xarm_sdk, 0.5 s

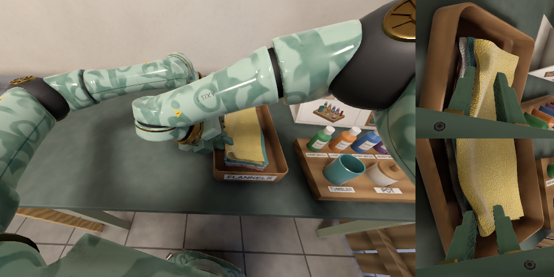R 446 34 908, 40 -57 -71, 16 -73 67, 22. L 616 69 907, 45 -55 -70, 15 -72 67, 24. Base. Head 14 52. Camera 195 19 1242, 60 15 -78, 25 -97 0
right.set_servo_cartesian([445.9, 33.8, 907.7, 136.8, -11.7, 23.0])
right.set_gripper_position(169)
left.set_servo_cartesian([616.3, 68.6, 907.1, 136.2, -14.0, 24.9])
left.set_gripper_position(185)
base.move(0.0, 0.0, 0.0)
head.move(14.3, 51.6)

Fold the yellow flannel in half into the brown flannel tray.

right.set_servo_cartesian([442.1, 58.7, 933.6, 148.0, -13.0, 20.1])
right.set_gripper_position(281)
left.set_servo_cartesian([611.9, 93.0, 932.9, 147.3, -15.9, 21.7])
left.set_gripper_position(280)
base.move(0.0, 0.1, 0.0)
